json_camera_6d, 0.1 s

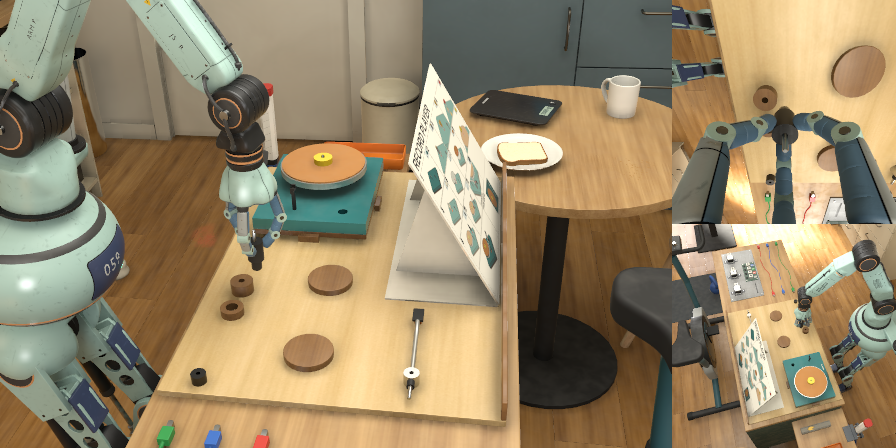R -138 31 1387, 4 85 52, 77 31 -56, 22, tips 0 -18 146, 17 10 146, -18 10 146. Base. Camera 869, -5 -85 -53
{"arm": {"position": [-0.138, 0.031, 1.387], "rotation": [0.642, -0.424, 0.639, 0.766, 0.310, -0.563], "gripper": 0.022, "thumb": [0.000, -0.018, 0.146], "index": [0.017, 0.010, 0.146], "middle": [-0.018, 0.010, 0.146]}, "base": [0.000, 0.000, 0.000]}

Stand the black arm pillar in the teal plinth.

{"arm": {"position": [-0.105, 0.000, 1.419], "rotation": [0.641, -0.429, 0.636, 0.766, 0.311, -0.563], "gripper": 0.008, "thumb": [0.000, -0.008, 0.142], "index": [0.003, 0.002, 0.139], "middle": [-0.005, 0.003, 0.140]}, "base": [0.000, 0.000, 0.000]}
